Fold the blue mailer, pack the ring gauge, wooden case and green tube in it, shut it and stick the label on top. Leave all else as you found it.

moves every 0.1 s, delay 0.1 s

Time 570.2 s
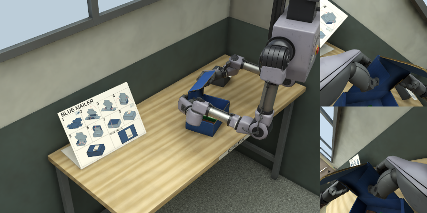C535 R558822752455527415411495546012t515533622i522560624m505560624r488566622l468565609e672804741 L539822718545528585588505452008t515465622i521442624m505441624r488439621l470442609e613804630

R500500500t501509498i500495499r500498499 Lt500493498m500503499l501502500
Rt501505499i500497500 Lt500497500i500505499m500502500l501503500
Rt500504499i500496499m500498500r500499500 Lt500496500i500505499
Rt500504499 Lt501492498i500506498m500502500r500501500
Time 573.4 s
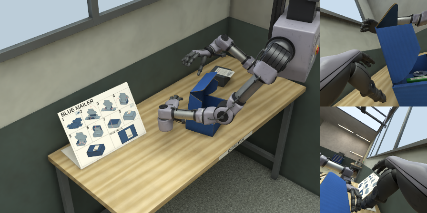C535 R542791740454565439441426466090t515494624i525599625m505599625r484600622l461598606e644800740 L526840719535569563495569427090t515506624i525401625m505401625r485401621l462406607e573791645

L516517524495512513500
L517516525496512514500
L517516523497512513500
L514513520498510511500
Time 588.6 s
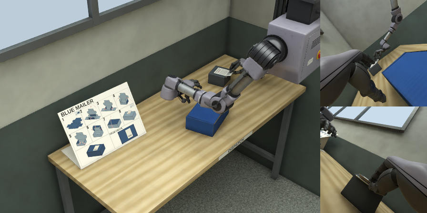C535 R611843824422561513440421511000t515539623i521550625m505553624r489548621l472549610e706791765 L546834745540581542443558442090t515506624i525401625m505401625r485401621l462406607e572793665

R503469500t501509497
R505457501t501507498m500499500
R506455500t502505499i500497499
R505462498t502506498
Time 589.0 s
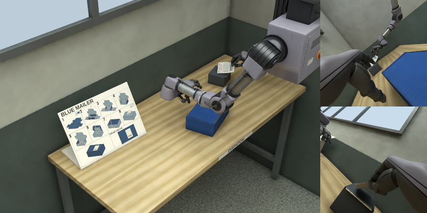C535 R613827824423562513439421511000t514539623i520548625m505552624r489548621l472549610e718785766 L546834745540581542443558442090t515506624i525401625m505401625r485401621l462406607e572793665

R502479498t502508498i500497499
R500493500i500496499
Rt502508497i500495498m500499499
R500500500t502509497i499493497m500498499
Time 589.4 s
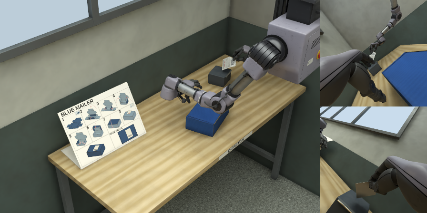C535 R614822824422562513439421511000t514541623i521550625m505553624r489548621l472549610e722782767 L546834745540581542443558442090t515506624i525401625m505401625r485401621l462406607e572793665

Rt502508498m500497499
hold
R499500499
R494499491
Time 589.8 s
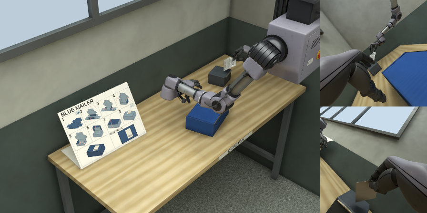C535 R614822824422561513439421511000t514541624i521550625m505552625r489548621l472549610e722782767 L546834745540581542443558442090t515506624i525401625m505401625r485401621l462406607e572793665

R488497481500501500500
R481496470
R476495463500501500500
R474494461
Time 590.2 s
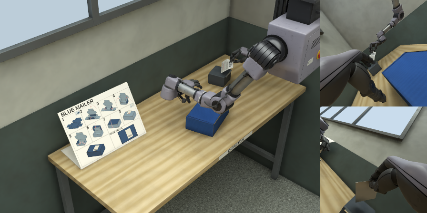C535 R606820812422562514440421512000t514541624i521550625m505552625r489548621l472549610e720788759 L546834745540581542443558442090t515506624i525401625m505401625r485401621l462406607e572793665

R475493461500501500500
R479493468500502500500
R485495478
R492498489
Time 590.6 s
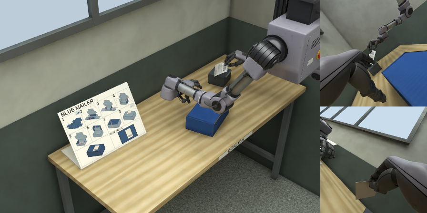C535 R596818799423561515440421513000t514541624i521550625m505552625r489548621l472549610e712798741 L546834745540581542443558442090t515506624i525401625m505401625r485401621l462406607e572793665

R498500497
hold
Rt503507498m500496498
hold
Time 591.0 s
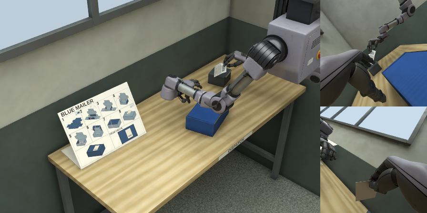C535 R596817798423562515440421513000t514541624i521550625m505552625r489548621l472549610e711798739 L546834745540581542443558442090t515506624i525401625m505401625r485401621l462406607e572793665

B498506500
R500500500 B494515500
B490526500
B486536500
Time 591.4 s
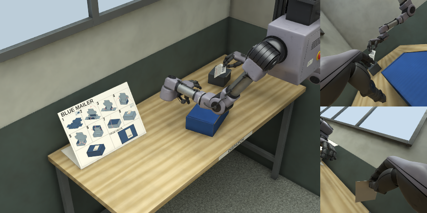C535 R594817794423562515440421513000t515541624i521550625m505552624r489548621l472549610e710798737 L544834742540581542443558442090t515506624i525401625m505401625r485401621l462406607e571793663

B482545499
B480552499
B478557499
B477559499
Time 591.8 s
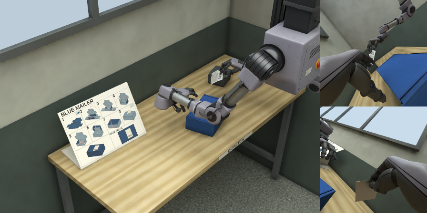C535 R586818770423562515440421513000t515541624i521550625m505552624r489548621l472549610e701798712 L535834718540581542443558442090t515506624i525401625m505401625r485401621l462406607e561793638

B476562499
B476560500
B477557500
B480552499
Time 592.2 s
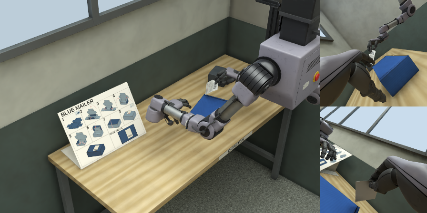C535 R577818747423562515440421513000t515541624i521550625m505552624r489548621l472549610e693798691 L526834694540582542443558442090t515506624i525401625m505401625r485401621l462406607e554793618

B482546499
B485538499
B489529500
B493518500
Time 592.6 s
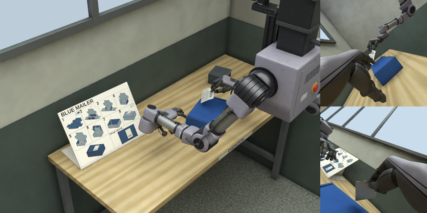C535 R569818726423562515440421513000t515541624i521550625m505552624r489548621l472549610e684798667 L519834674540581542443558442090t515506624i525401625m505401625r485401621l462406607e545793594

B497507500
hold
hold
hold
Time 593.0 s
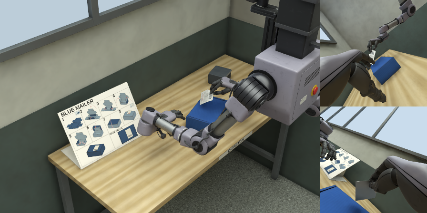C535 R569817725423562516440421513000t515541624i521550625m505552624r489548621l472549610e684798666 L518834673540581542443558442090t515506624i525401625m505401625r485401621l462406607e544793593

hold
Rm500496497
hold
hold
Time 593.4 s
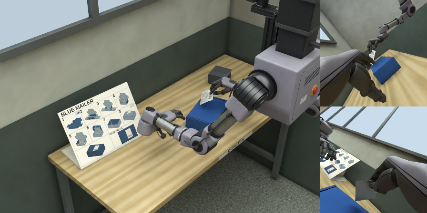C535 R569818725423562516440421513000t515541624i521550625m505551624r489548621l472549610e684798666 L518834673540581542443558442090t515506624i525401625m505401625r485401621l462406607e544793593

R499505499500498500500
R498511499500497500500
R499516500500497500500
R501521500500498500500
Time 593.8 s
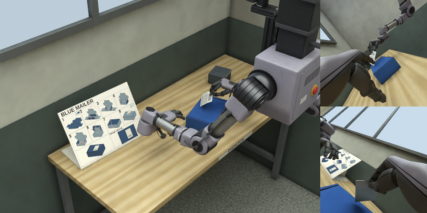C535 R568821724422561513440421511000t515540624i521551626m505551623r489548621l472549610e683798668 L518834673540581542443558442090t515506624i525401625m505401625r485401621l462406607e544793592

R508530499
R514534498500499500500i499493497m500497499
R516533498
R514530499
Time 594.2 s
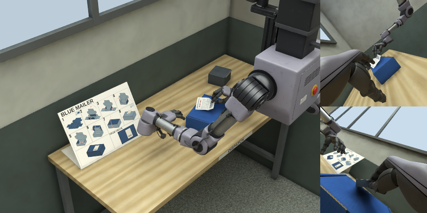C535 R572833724422561512440421510000t515540624i521550625m505550623r489548621l472549610e684797670 L518834673540581542443558442090t515506624i525401625m505401625r485401621l462406607e544793592

R509521499t501509497m500498499
R504512499
R501506500
hold
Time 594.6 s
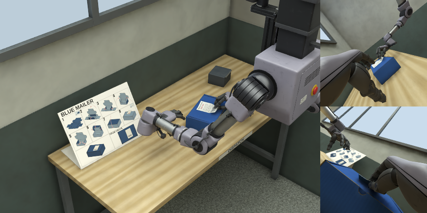C535 R576841723422561512440421510000t515539624i521550625m505550623r489548621l472549610e684797671 L518834673540581542443558442090t515506624i525401625m505401625r485401621l462406607e544793592

hold
hold
R498500499499500493500t501505498i500496499m500499499
R497498499498500486500t501500500i500499500m500499500
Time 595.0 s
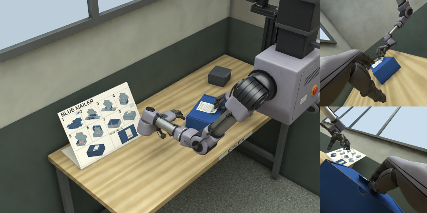C535 R575842723424564511436424511000t515539624i521551626m505550623r489548621l472549610e684797670 L518834673540581542443558442090t515506624i525401625m505401625r485401621l462406607e544793592

R496496500498500484500t500499500i500501500m500501500r500501500l500501500
R495496501498500483500
R493497502498501482500t500499500i500504501m500502500r500502500l500502500
R493498501498501481500i501506501m500502500r500502500l500502500
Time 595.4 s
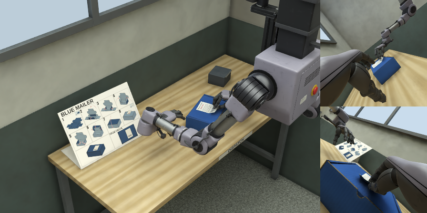C535 R574841723442581508420442513000t515536625i521550626m505551623r489549621l471550609e678800663 L518834673540581542443558442090t515506624i525401625m505401625r485401621l462406607e544793592

R492499501498501480500t500496500i501507500m500505501r499506500l499504500
R492500501497501480500t500492499i501515498m500510501r499510500l497514501
R492501501497501480500t500487499i501515498m500513501r499514501l497515500
R492501500497500480500t501484499i501514499m500513501r499515501l497516500
